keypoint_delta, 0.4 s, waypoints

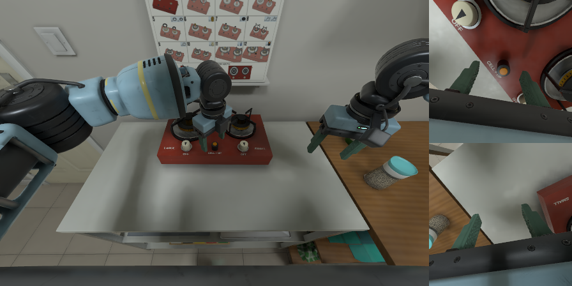R 299 307 231, 0 100 0, -96 0 27, 70. L -5 371 320, 0 100 0, 72 0 70, 70. Base. Head 0 50. Camera 481, 0 76 64, 100 0 0

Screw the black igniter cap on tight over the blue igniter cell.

R500500500 L385478451500501500501500500 B500500500 E500499
